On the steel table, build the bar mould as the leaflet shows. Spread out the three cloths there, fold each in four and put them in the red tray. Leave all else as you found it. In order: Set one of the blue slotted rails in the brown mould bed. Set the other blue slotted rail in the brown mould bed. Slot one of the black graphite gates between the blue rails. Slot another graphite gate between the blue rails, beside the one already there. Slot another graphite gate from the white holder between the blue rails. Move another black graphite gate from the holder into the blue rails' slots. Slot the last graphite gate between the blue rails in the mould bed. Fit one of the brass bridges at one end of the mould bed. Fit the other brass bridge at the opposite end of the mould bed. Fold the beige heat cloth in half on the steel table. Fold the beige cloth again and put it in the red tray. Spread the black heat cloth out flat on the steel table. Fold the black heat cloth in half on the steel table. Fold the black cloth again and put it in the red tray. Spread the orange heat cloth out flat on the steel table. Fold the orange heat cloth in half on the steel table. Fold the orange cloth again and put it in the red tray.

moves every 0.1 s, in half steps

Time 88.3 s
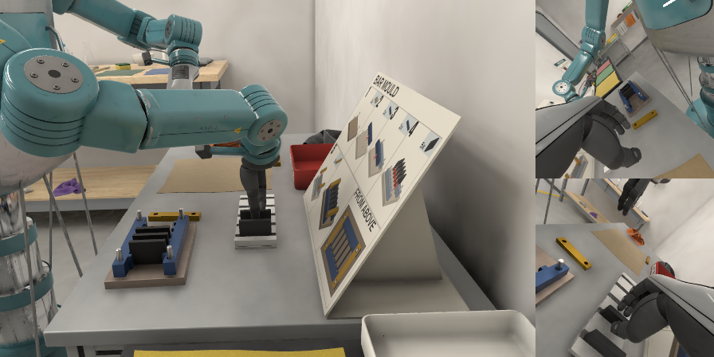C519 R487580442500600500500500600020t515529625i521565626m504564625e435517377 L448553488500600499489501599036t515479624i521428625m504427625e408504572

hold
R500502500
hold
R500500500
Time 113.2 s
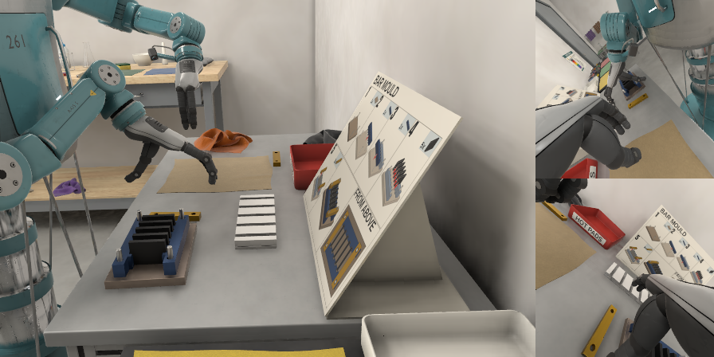C519 R447572460500600500600500494096t515465607i521629608m504629609e399545394 L447553512500600500481500598036t515479624i521428625m504427625e393492583

R500504500t501506505i500493505m500494505
R500510500t500512510i500487510m500487510
R500518500m500487510e501498496
R500526500t500509506i500489508m500487509e500500494
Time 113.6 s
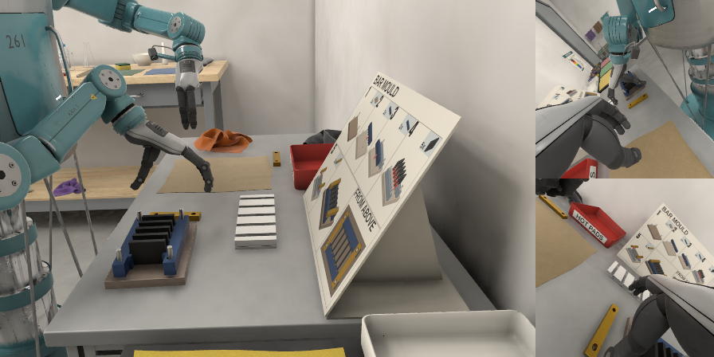C519 R447574460500600500600500494096t515474615i521619616m504619618e399545394 L447553512500600500481500598036t515479624i521428625m504427625e393492583

R500530500t500505502i500496503m500495503e496502495
R498532501t500504502i500495503m500495503e493502496
R500526500t500504502i500497502
R500524500t500502502i500498501m500499501
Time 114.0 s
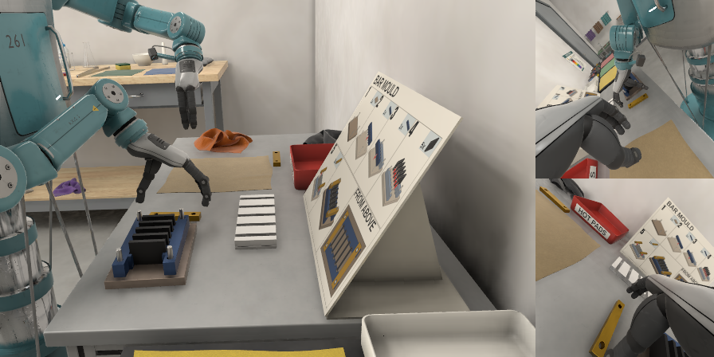C519 R447581460500600500600500494096t515481619i521612621m504612623e398545393 L447553512500600500481500598036t515479624i521428625m504427625e393492583

R500520500t500501500i500494503m500497501
R500518500t500498499i500499501m501500500
R500518500t500501501
R500518500i500502499m500501500
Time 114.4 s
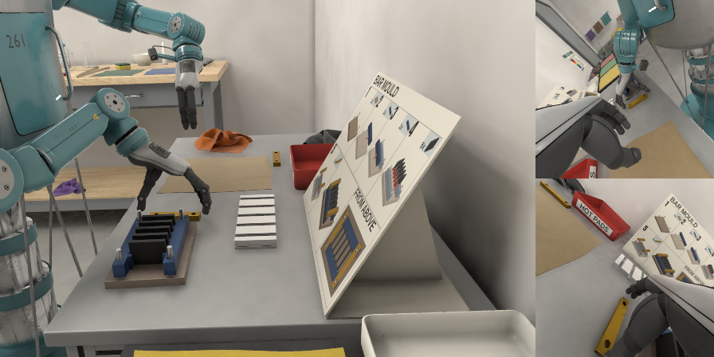C519 R447585460500600500600500494096t515481620i521611622m505611623e397545392 L447553512500600500481500598036t515479624i521428625m504427625e393492583

R500516500t500502501
R500512500
hold
R500502500
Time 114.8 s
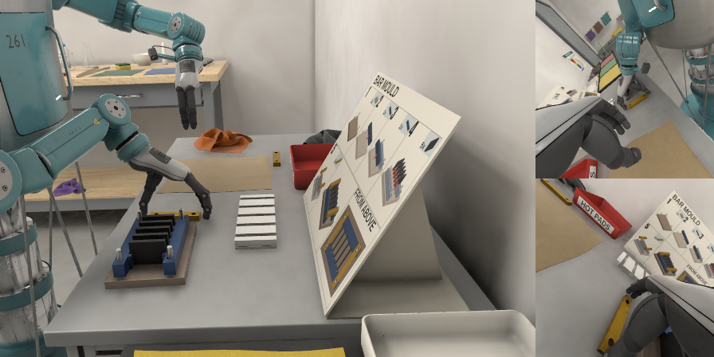C519 R447587460500600500600500494096t515483620i521611621m504611623e397546392 L447553512500600500481500598036t515479624i521428625m504427625e393492583

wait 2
Rt500506503i500494503m500493502
Rt500511504i500489504m500488502
Rt500512504i500487504m500488502
Rt500504501i500499500m500501500
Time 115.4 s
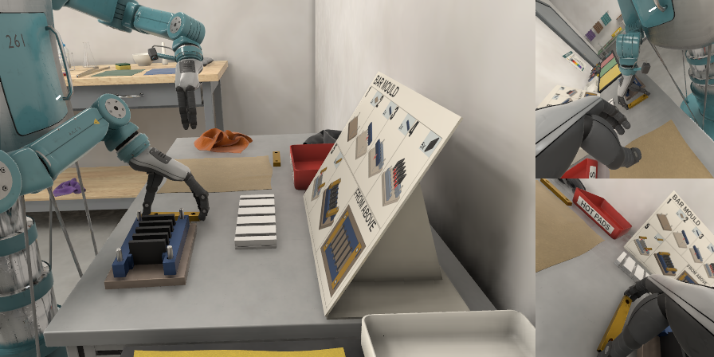C519 R447587460500600500600500494096t515489623i521602625m504602625e397546392 L447553512500600500481500598036t515479624i521428625m504427625e393492583

Rt500508503i500499501m500502501
Rt500516504i500494502m500499501
Rt500518504i499489503m500495501
R500502500i499488503
Rt501519504i499485504m500490501
